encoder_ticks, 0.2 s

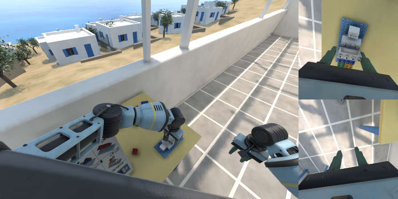R joints 24 44 -18 107 48 -103 62, 388 -370 142, 1 0 -100, 61 79 1, 40. L joints 76 -3 -99 59 73 -71 29, 455 -53 80, 1 -1 -100, 61 79 0, 72. Torso joints 507. Base. Head 10 44. Camera 108 15 717, 71 13 -69, 18 -98 0
2325,2553,1846,3263,2591,881,2757,40,2918,2011,918,2720,2877,1238,2383,72,507,0,0,2048,2165,2543

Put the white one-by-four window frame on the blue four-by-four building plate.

2325,2553,1846,3262,2591,880,2757,40,2953,2032,933,2781,2891,1203,2410,72,508,0,0,2048,2165,2543
